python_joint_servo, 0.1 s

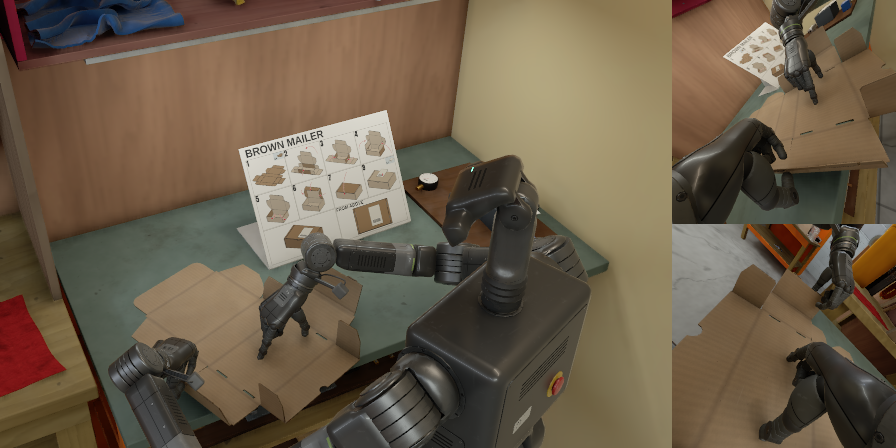R joints 52 21 -56 84 70 -69 -33, 478 -5 863, 1 -1 -100, 18 98 -1, 70, tips 16 -11 122, 15 105 124, 6 43 74, -9 40 66, -21 39 59. L joints 36 38 -23 84 83 -73 -51, 520 222 900, 9 -19 -98, -42 88 -21, 12, tips 16 -21 106, 19 -54 108, 6 -43 74, -10 -40 67, -22 -39 60. Torso joints 328. Base. Camera -401 859 2097, 52 -61 -59, -75 -67 3
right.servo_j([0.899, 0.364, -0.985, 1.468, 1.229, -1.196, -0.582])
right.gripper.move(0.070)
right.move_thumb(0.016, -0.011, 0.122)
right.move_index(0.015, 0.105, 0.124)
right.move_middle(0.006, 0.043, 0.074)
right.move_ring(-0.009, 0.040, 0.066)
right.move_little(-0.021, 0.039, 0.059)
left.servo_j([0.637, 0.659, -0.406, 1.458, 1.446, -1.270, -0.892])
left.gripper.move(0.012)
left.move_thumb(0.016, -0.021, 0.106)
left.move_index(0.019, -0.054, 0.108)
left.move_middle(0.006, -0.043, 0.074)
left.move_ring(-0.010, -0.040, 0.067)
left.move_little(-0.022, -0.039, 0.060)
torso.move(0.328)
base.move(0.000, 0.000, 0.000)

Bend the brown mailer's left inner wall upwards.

right.servo_j([0.897, 0.356, -1.007, 1.446, 1.210, -1.208, -0.580])
right.gripper.move(0.055)
right.move_thumb(0.014, -0.007, 0.123)
right.move_index(0.018, 0.091, 0.128)
right.move_ring(-0.010, 0.041, 0.065)
left.servo_j([0.682, 0.664, -0.435, 1.462, 1.419, -1.311, -0.843])
left.gripper.move(0.007)
left.move_thumb(0.017, -0.028, 0.104)
left.move_index(0.020, -0.050, 0.104)
left.move_middle(0.006, -0.044, 0.074)
left.move_ring(-0.010, -0.040, 0.065)
left.move_little(-0.021, -0.039, 0.059)
